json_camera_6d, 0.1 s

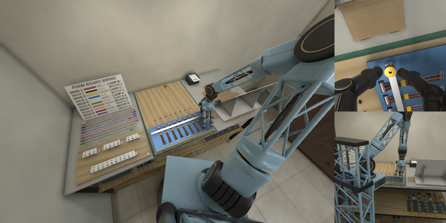R 301 18 940, 0 59 81, 10 80 -59, 29, tips 0 -28 176, 30 122 160, 0 25 178, -30 124 157. Base. Head 7 54. Camera 829, 0 -59 -81
{"arm": {"position": [0.301, 0.018, 0.940], "rotation": [0.995, -0.085, 0.058, 0.103, 0.804, -0.586], "gripper": 0.029, "thumb": [0.000, -0.028, 0.176], "index": [0.030, 0.122, 0.160], "middle": [0.000, 0.025, 0.178], "ring": [-0.030, 0.124, 0.157]}, "base": [0.000, 0.000, 0.000], "head": [0.118, 0.938]}

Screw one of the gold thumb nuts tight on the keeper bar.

{"arm": {"position": [0.301, 0.018, 0.940], "rotation": [0.996, -0.065, 0.055, 0.085, 0.806, -0.586], "gripper": 0.028, "thumb": [0.000, -0.026, 0.176], "index": [0.030, 0.125, 0.157], "middle": [0.000, 0.024, 0.178], "ring": [-0.030, 0.124, 0.158]}, "base": [0.000, 0.000, 0.000], "head": [0.117, 0.937]}
